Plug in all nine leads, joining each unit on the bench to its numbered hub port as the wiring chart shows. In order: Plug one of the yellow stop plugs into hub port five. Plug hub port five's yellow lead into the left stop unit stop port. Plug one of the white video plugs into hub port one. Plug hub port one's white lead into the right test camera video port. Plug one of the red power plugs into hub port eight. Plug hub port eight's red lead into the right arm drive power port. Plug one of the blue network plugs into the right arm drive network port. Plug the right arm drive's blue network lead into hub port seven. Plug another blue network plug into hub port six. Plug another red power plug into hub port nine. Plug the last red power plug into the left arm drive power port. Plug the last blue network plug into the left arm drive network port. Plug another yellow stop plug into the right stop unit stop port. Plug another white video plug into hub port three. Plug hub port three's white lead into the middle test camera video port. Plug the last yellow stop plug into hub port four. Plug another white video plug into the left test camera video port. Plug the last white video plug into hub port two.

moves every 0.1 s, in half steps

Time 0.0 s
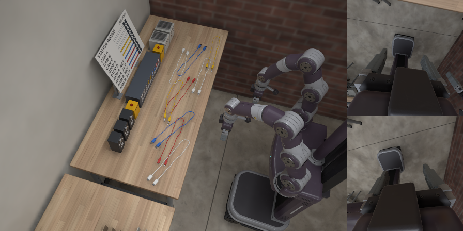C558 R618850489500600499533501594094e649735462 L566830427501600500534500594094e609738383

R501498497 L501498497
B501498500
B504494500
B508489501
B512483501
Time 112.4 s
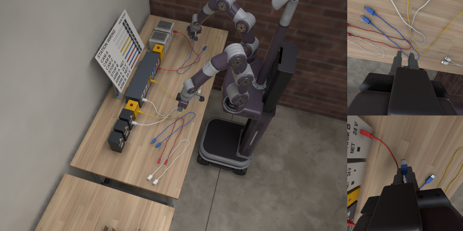C558 R532870643491594532597500526015e574761599 L508847474480598506529500596021e569741478

R470492512500464500500
R470494512500464500500
R470496512500464500500
R470496512500464500500
R470496510500462500500
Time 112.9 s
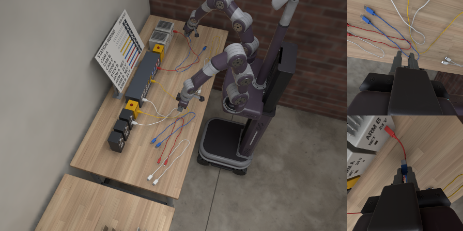C558 R522869647480594527580500560015e571762603 L508847474480598506529500596021e569741478

R471498509501462502500
R471500509499464503500
R471500509498464501500
R470500510500462500500
R471504509501462502500
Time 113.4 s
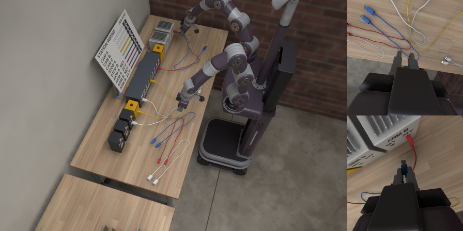C558 R513870651472594517554501584015e569765608 L508847474480598506529500596021e569741478

R475508508501464502500
R476512505501466502500
R482518503500472500500
R487524501500478500500
R486524503
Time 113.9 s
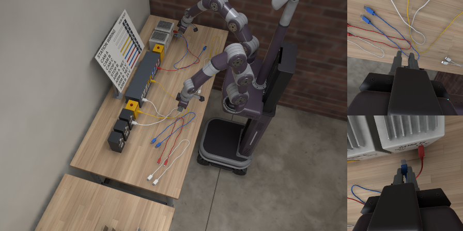C558 R508875652468594509530501595015e566772613 L508847474480598506529500596021e569741478

R486522503
R486512503
R488502503
hold
hold
R502498499
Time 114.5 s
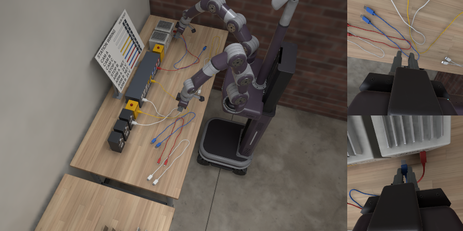C558 R505878653468594509530501595015e563776614 L508847474480598506529500596021e569741478

R502498499500498500500
hold
hold
hold
R498500501501502502500
R493500503501502504500
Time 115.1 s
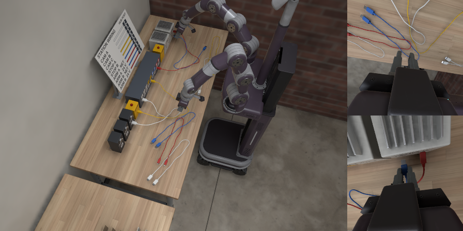C558 R504878653467594510530501595015e563776614 L508847474480598506529500596021e569741478

R490500502
R490498502
R490496502
R492496501
R493498503
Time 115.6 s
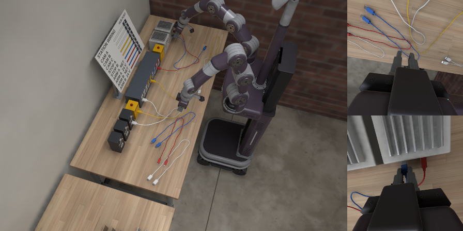C558 R501878654467594510530501595015e562778614 L508846474480598506529500596021e569741478

R491500504
R487500505501500502500
R486500503
R486500503
R483500505501500504500
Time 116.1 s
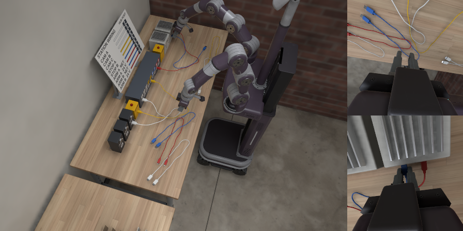C558 R500878654467594510530501595015e561780615 L508846474480598506529500596021e569741478

R479500506
R479500506501500504500
R477500507
R473500509
R496502501501500502500
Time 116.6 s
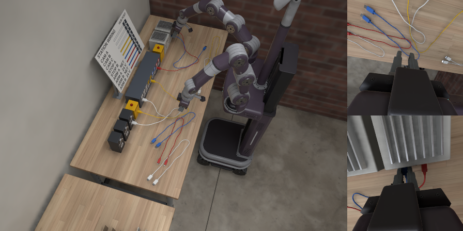C558 R499878655467594509530501595015e560781615 L509846474479598506529500596021e569741478

R496502501501500504500
hold
hold
hold
hold
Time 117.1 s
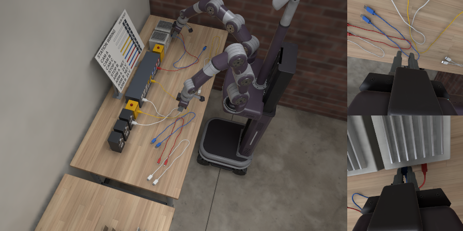C558 R499878655466594510530501595015e561780615 L508846474480598506529500596021e569741478

R497500499501500504500
R503500497
hold
hold
hold
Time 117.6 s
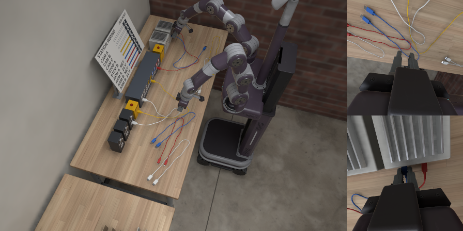C558 R499878655465593511530501595015e561779615 L508847474480598506529500596021e569741478

R503500497500500500510
R503500497500500500509
hold
hold
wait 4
R503498501
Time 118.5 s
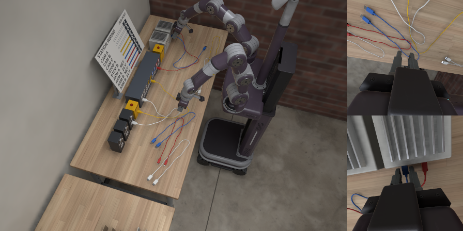C558 R499878654465593511530501595024e561779615 L508847474480598506529500596021e569741478

hold
hold
hold
R506484498
R509472496
R515466494500508500500
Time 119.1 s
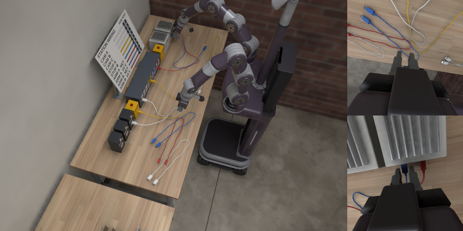C558 R500876655465593511530501595024e563777614 L508847474480598506529500596021e569741478

R522464491500516500503
R530468488500526500500
R536476488499534498500
R542484486499536498500
R543488483499538498500
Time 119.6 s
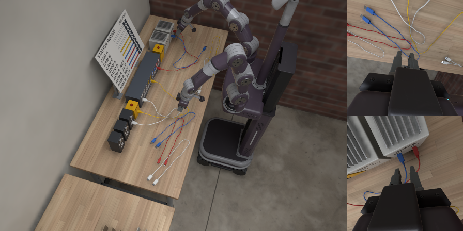C558 R508868652469593519554501584027e567767608 L508847474480598506529500596021e569741478

R543492483499538498500
R543494483502538499500
R543496485502538499500
R543496485499538498500
R545498482499538498500
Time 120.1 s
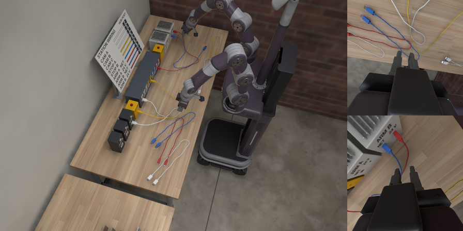C558 R520867647478593529580501559027e571761602 L508847474480598506529500596021e569741478

R545500482500536500500
R545500482500538500500
R546502480499538498500
R544502480499538498500
R544502480500538500500
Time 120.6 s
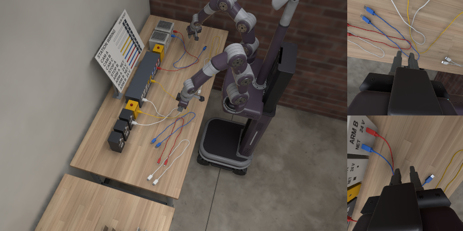C558 R532867642490594534596500528027e575759597 L508847474480598506529500596021e569741478

R546504480500538500500
R544504480500536500500
R544506480500536500500
R544510480498538501500
R542514481498536501500
